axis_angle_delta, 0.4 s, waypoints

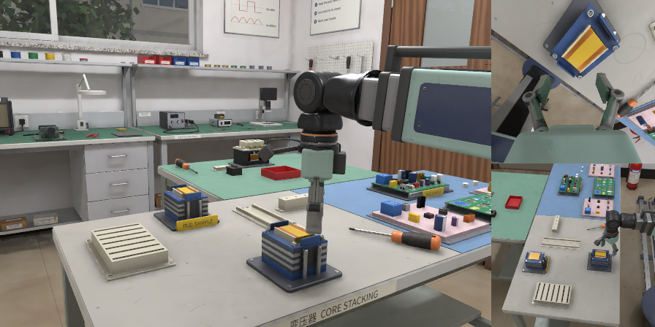R 540 38 108, 0 0 -100, 72 -70 0, 78. Base. Camera 25 510 343, 83 -52 -19, -53 -85 2

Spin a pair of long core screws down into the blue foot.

position: 0.0 1.3 -1.6; rotation: 0.00 -0.02 -1.00 26.8
base: 0.0 0.0 0.0
